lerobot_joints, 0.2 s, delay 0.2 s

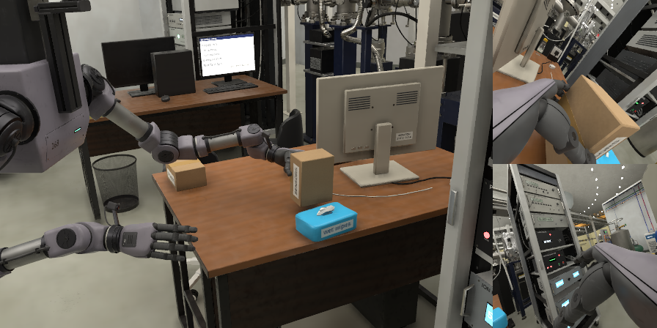R joints -32 10 139 158 19 -98, 409 -162 923, 81 45 -37, 59 -65 48, 96, tips 15 -12 123, 26 105 124, 5 106 125, -16 106 122, -40 102 103. L joints 30 26 67 82 -43 18, 699 345 883, 40 -87 -29, -91 -41 0, 96, tips 15 12 121, 27 -118 116, 5 -116 119, -17 -115 117, -41 -108 99. Torso joints 390. Base. Camera 696 -1085 1460, -13 93 -36, 99 11 -5
{"right_j1.pos": -32.1, "right_j2.pos": 9.9, "right_j3.pos": 138.5, "right_j4.pos": 158.4, "right_j5.pos": 18.9, "right_j6.pos": -98.4, "right_grip.pos": 100, "right_thumb_x.pos": 15.0, "right_thumb_y.pos": -12.1, "right_thumb_z.pos": 123.1, "right_index_x.pos": 25.9, "right_index_y.pos": 105.4, "right_index_z.pos": 124.4, "right_middle_x.pos": 5.0, "right_middle_y.pos": 106.3, "right_middle_z.pos": 125.3, "right_ring_x.pos": -16.1, "right_ring_y.pos": 106.2, "right_ring_z.pos": 121.7, "right_little_x.pos": -39.7, "right_little_y.pos": 102.0, "right_little_z.pos": 103.2, "left_j1.pos": 30.0, "left_j2.pos": 26.4, "left_j3.pos": 66.6, "left_j4.pos": 82.4, "left_j5.pos": -43.4, "left_j6.pos": 18.4, "left_grip.pos": 100, "left_thumb_x.pos": 15.0, "left_thumb_y.pos": 12.0, "left_thumb_z.pos": 121.3, "left_index_x.pos": 27.3, "left_index_y.pos": -117.6, "left_index_z.pos": 115.8, "left_middle_x.pos": 5.0, "left_middle_y.pos": -115.5, "left_middle_z.pos": 119.4, "left_ring_x.pos": -17.0, "left_ring_y.pos": -115.2, "left_ring_z.pos": 116.6, "left_little_x.pos": -41.1, "left_little_y.pos": -108.2, "left_little_z.pos": 99.1, "t1.pos": 389.9, "forward.pos": 0.0, "left.pos": 0.0, "turn_left.pos": 0.0}

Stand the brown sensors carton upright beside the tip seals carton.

{"right_j1.pos": -32.1, "right_j2.pos": 9.8, "right_j3.pos": 138.5, "right_j4.pos": 158.5, "right_j5.pos": 18.9, "right_j6.pos": -98.5, "right_grip.pos": 100, "right_thumb_x.pos": 15.0, "right_thumb_y.pos": -12.0, "right_thumb_z.pos": 123.1, "right_index_x.pos": 25.9, "right_index_y.pos": 105.4, "right_index_z.pos": 124.4, "right_middle_x.pos": 5.0, "right_middle_y.pos": 106.3, "right_middle_z.pos": 125.3, "right_ring_x.pos": -16.1, "right_ring_y.pos": 106.2, "right_ring_z.pos": 121.8, "right_little_x.pos": -39.7, "right_little_y.pos": 102.0, "right_little_z.pos": 103.2, "left_j1.pos": 22.2, "left_j2.pos": 28.3, "left_j3.pos": 82.8, "left_j4.pos": 66.0, "left_j5.pos": -46.5, "left_j6.pos": 34.1, "left_grip.pos": 100, "left_thumb_x.pos": 17.0, "left_thumb_y.pos": -15.0, "left_thumb_z.pos": 125.1, "left_index_x.pos": 28.3, "left_index_y.pos": -108.2, "left_index_z.pos": 119.8, "left_middle_x.pos": 5.0, "left_middle_y.pos": -104.6, "left_middle_z.pos": 121.8, "left_ring_x.pos": -18.1, "left_ring_y.pos": -110.7, "left_ring_z.pos": 118.1, "left_little_x.pos": -41.3, "left_little_y.pos": -108.8, "left_little_z.pos": 98.7, "t1.pos": 390.0, "forward.pos": 0.0, "left.pos": 0.1, "turn_left.pos": 0.0}
